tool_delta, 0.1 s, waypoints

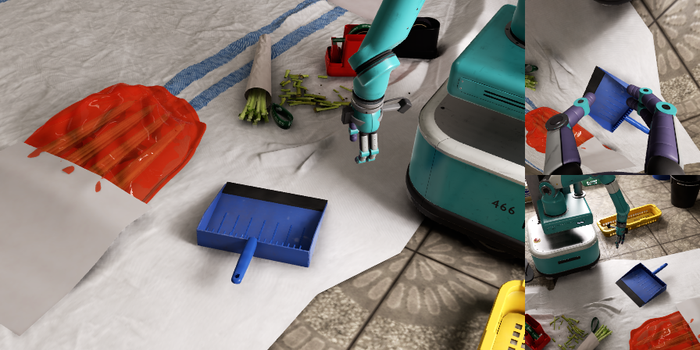R 200 906 1148, 0 98 19, 27 18 -94, 40, tips 0 -30 122, 10 25 123, -10 25 123. Camera 1151, 1 65 76, 100 -1 0

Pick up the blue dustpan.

R489505507504499481487t500503500i500498499m500498499
